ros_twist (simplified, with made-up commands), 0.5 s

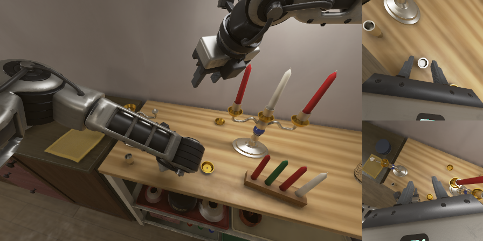R 459 -97 304, 52 20 -83, 35 -94 0, 46. L 411 1 44, 53 17 -83, 30 -95 -1, 45. Base. Head -5 43. Camera 123 -7 480, 73 -6 -68, -8 -100 0

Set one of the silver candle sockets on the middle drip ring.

right_twist: {linear: {x: 0.000, y: 0.000, z: 0.000}, angular: {x: 0.00, y: 0.00, z: 0.00}}
right_gripper: {position: 0.046}
left_twist: {linear: {x: 0.004, y: 0.002, z: -0.029}, angular: {x: 0.00, y: 0.00, z: 0.00}}
left_gripper: {position: 0.045}
cmd_vel: {linear: {x: 0.000, y: 0.000}, angular: {z: 0.000}}
head: {pan: 0.00, tilt: 0.00}
